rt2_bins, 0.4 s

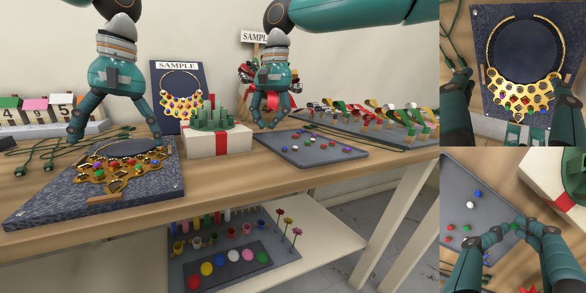R 563 -270 907, 1 0 -100, 73 68 1, 7, tips 0 -13 145, 12 11 147, -12 10 146. L 543 89 905, 2 19 -98, 2 -98 -19, 126, tips 0 76 145, 12 -74 147, -12 -74 147. Base. Head -16 23. Camera 190 -25 1011, 89 -26 -38, -28 -96 0

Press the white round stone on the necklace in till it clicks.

0 89 187 154 128 128 93 248 128 128 128 128 128 128 128 128 128 126 129 159 128 128 128 0 128 128 128 128 128 128 128 128 128 128 128 128 128 128
